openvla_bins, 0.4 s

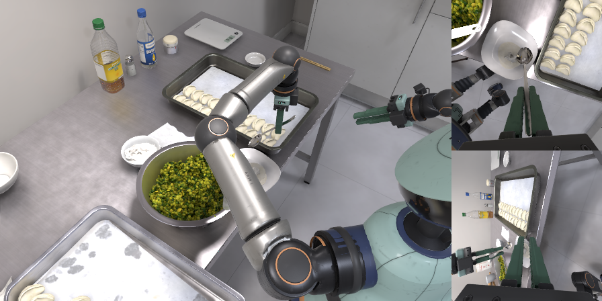R 383 -92 1087, -70 10 71, 51 76 40, 10. L 151 -67 1088, 2 67 74, 16 -74 66, 10. Camera 1687, 3 -66 -75

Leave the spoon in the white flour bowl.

128 128 128 128 128 128 32 85 114 153 134 81 146 0
